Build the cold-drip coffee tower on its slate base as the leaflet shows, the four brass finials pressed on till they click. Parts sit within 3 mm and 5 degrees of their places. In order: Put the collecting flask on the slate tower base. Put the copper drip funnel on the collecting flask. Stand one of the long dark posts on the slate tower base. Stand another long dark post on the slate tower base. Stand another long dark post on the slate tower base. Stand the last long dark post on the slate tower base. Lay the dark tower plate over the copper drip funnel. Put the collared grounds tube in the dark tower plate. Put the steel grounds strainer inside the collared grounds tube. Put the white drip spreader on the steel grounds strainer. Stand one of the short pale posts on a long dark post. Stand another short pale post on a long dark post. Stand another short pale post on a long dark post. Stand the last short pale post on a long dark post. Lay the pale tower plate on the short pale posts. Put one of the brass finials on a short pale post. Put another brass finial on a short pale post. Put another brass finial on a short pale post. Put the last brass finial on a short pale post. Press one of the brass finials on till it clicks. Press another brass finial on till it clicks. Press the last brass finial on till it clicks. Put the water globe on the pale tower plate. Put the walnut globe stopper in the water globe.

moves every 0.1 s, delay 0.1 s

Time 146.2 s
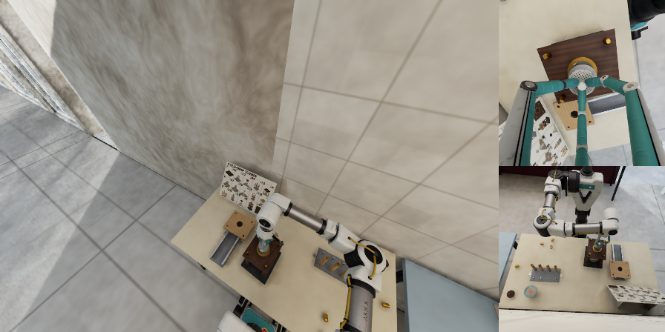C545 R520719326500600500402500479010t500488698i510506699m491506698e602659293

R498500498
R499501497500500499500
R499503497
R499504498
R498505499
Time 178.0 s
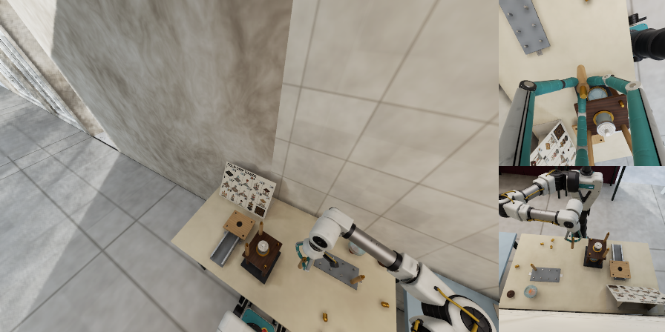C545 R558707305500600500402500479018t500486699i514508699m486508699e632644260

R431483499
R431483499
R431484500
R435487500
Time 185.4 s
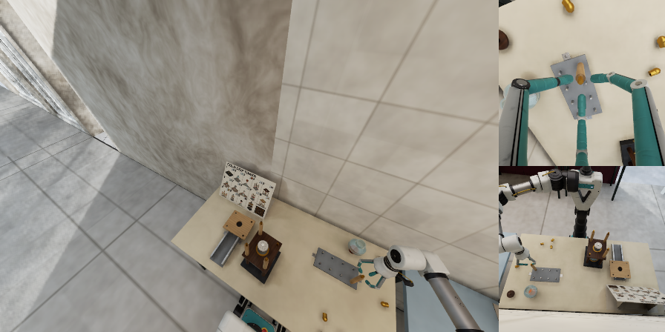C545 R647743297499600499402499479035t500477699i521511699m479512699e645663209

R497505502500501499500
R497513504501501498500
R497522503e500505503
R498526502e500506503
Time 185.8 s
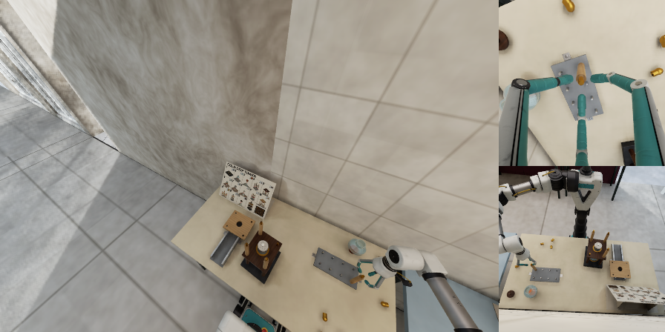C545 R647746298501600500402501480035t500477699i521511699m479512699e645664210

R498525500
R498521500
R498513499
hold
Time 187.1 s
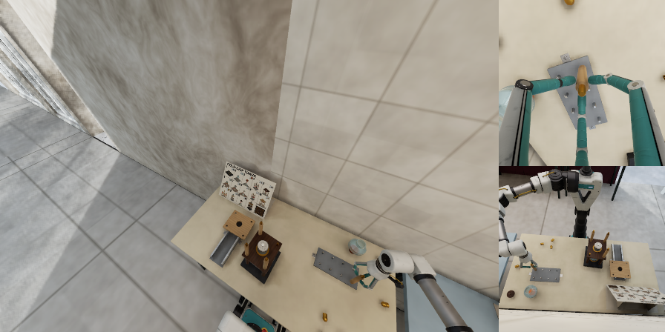C545 R646755298501600500402501480023t500483699i516509699m485509699e645666210

Rt500503499i496498499m504498499
Rt500511496i486492495m514492495
R499496500t500515494i480489492m519489492
R499487500i482489493m517490493
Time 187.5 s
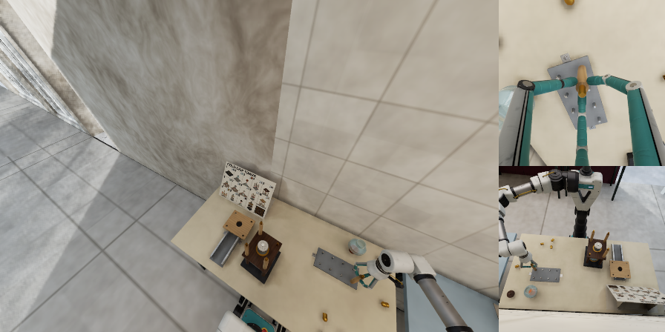C545 R646755298501600500402501480017t500486698i513508699m488508699e645666210

R497475500t500512496
R490462499500499500500
R481453499500498500500i483490493
R469451499499497500500
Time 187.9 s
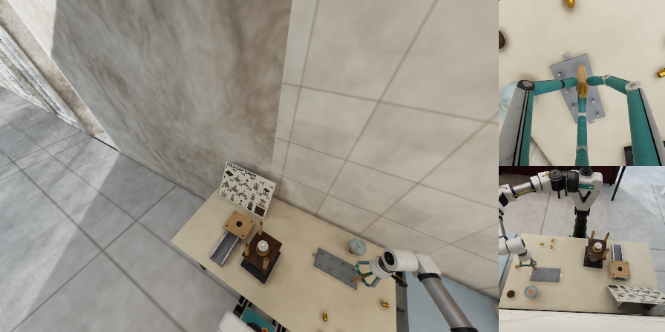C545 R644745298501600501402501479017t500486698i513508699m488508699e645663209

R459453499499497500500i483489493
R452456499t500512496m517489492
R449457499500498500500e500487508
R448458499500497501500t500513496i482489492m518489492e500486510
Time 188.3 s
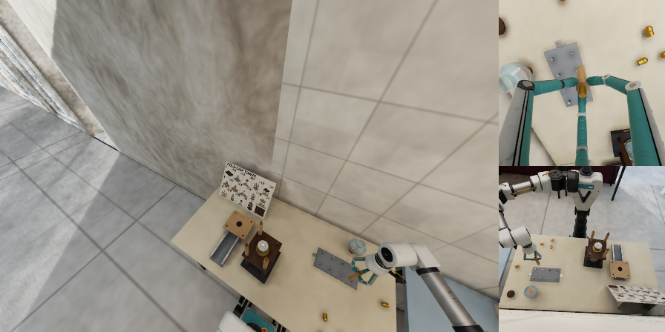C545 R629730298501600501403501476017t500486698i513508699m488507698e645659211

R448458499t500514495i480488491m519489492
R448459499499497501500t500516495i478487490m521488491
R449458499499497500500i478486490
R449459499499497500500t500516494
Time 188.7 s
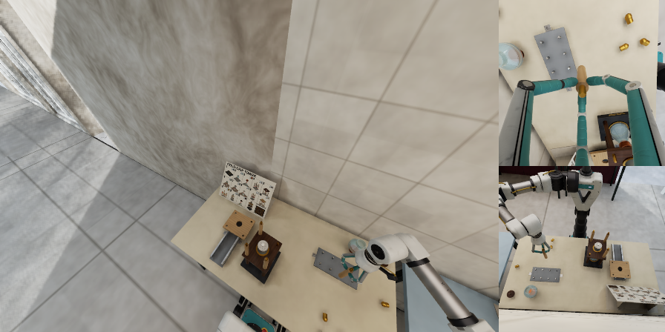C545 R612715298501600501404501473016t500486698i513508699m488507698e645653217

R448459499
R449459499500498501500t500516495
R451461499500498501500
R458466499500498500500i477486490m521487491
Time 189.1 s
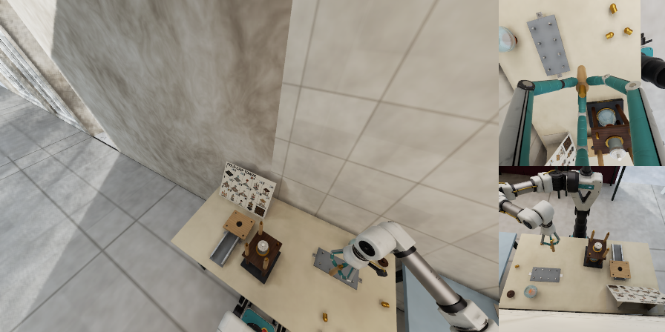C545 R595702297501600501405501470016t500486698i513507699m488507698e644648227

R467474499500498500500
R480484499i478487491
R490492499
Rt500515495i480488491m520488492
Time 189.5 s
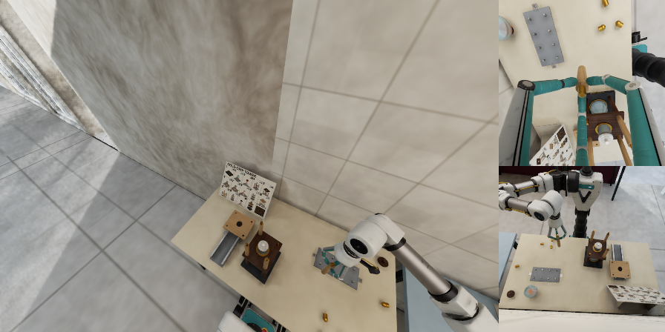C545 R587695297501600501405501469016t500486698i513507699m488507698e643644232

hold
Rt500514495m519489492
B500500501
Ri481488492 B500502509
B501507523
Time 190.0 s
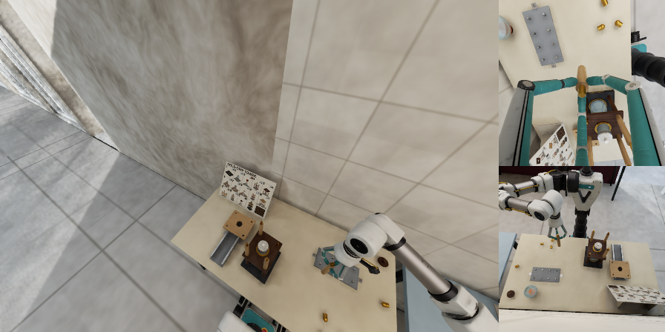C545 R587695297501600501405501469016t500485698i513507699m488507699e642644234

R497498501 B502512539
B502515552
B501518562
B502520568
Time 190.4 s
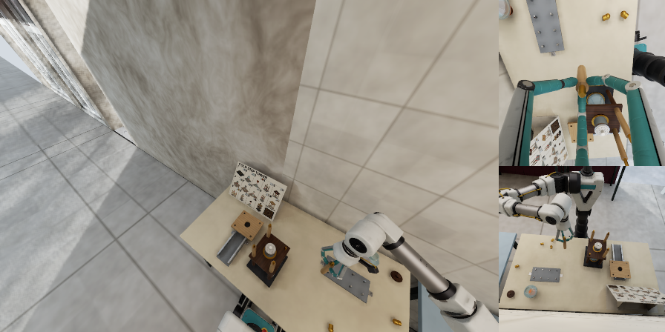C545 R585695298501600501405501469016t500485698i513507699m488507699e639644239

B502519569
B502518566
R501499498500500500500i480488491 B501516558
B501512545
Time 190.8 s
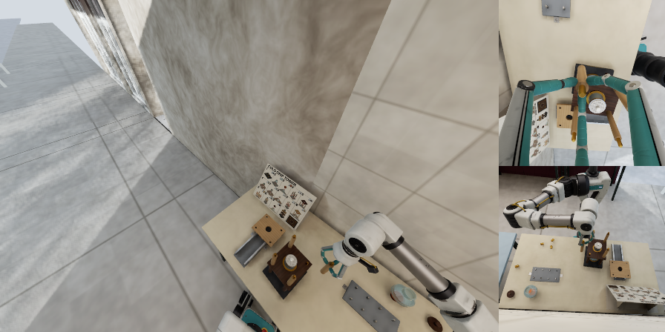C545 R586695297501600500405501468016t500485698i513507699m488507699e642644235

B501508530
B501503514
hold
hold
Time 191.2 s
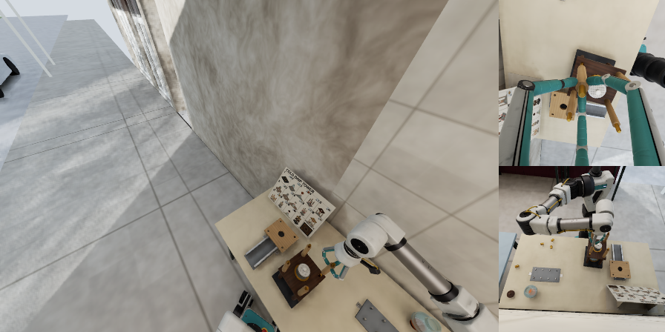C546 R588695296501600500405501468016t500485698i513507699m488507699e644644230

hold
hold
hold
hold
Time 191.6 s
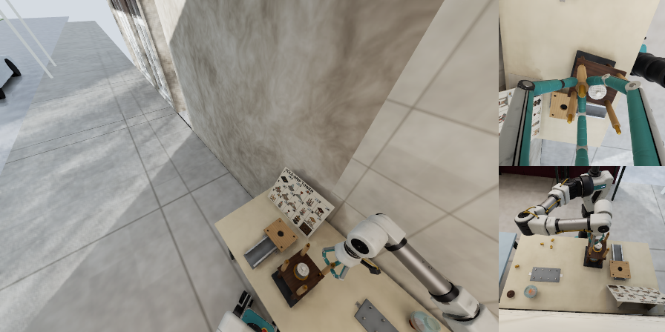C545 R587695297501600500405501469016t500485698i513507699m488507699e642644232

hold
hold
hold
R498506499
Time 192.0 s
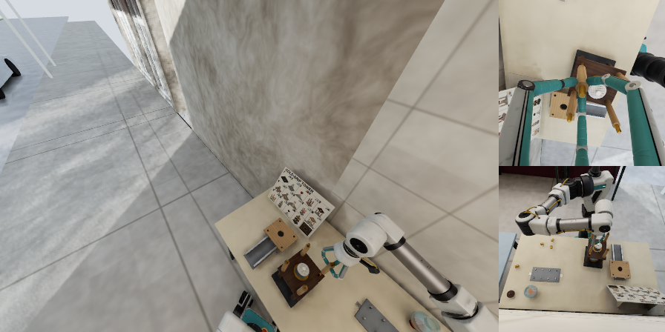C545 R587695297501600500405501468016t500485698i513507699m488507699e642644233

R498513499
R498519499
R498518500
R498513500
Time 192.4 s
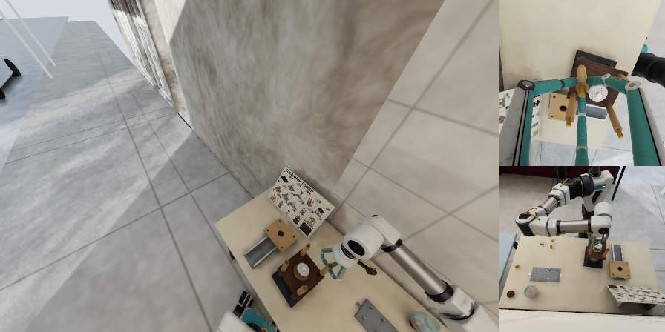C545 R587701297501600500405501468016t500485698i513507699m488507699e643647232

hold
hold
R498498499i480487491m519488492
R498498499
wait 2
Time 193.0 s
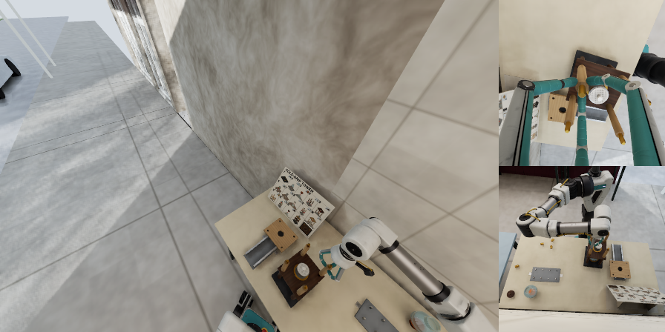C545 R587703297501600500405501468016t500485698i513507699m488507699e643648232

hold
R499500500500500501500
R499501500500500502500
R499503500
R499505500
R498506500
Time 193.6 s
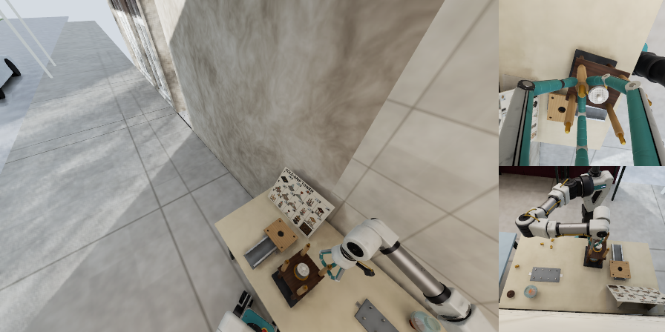C545 R587704297499600500405499468016t500485698i513507699m488507699e643649231

R498506499
R498505499
R498505499
R498505500
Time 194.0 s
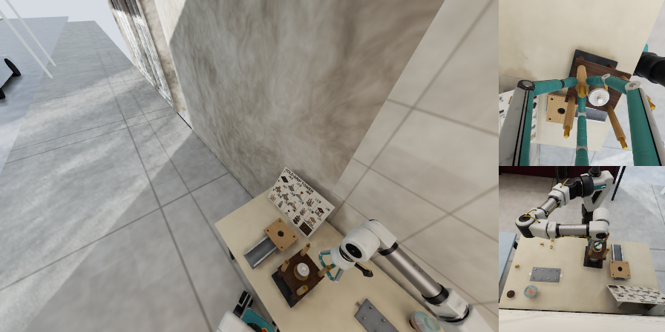C545 R587707297499600500405499468016t500485698i513507699m488507699e644650231

R498505500
R499506500
R499506500
R498506500
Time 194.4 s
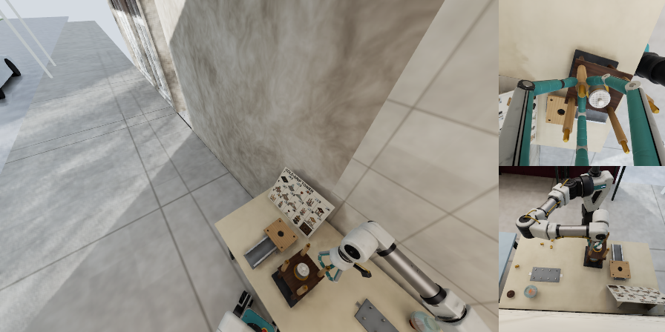C545 R587709297499600500405499468016t500485698i513507699m488507699e644651231

R498505500
R498505499
R498505499
hold
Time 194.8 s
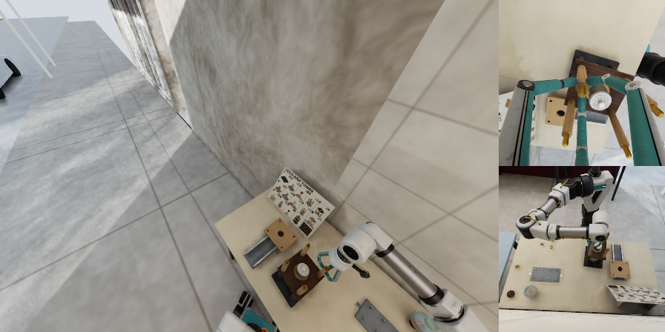C545 R587711297499600501405499468016t500485698i513507698m488507699e644652231

R499498500t500515495i478487490m521487490
R499498500t500516495
hold
Ri478486490
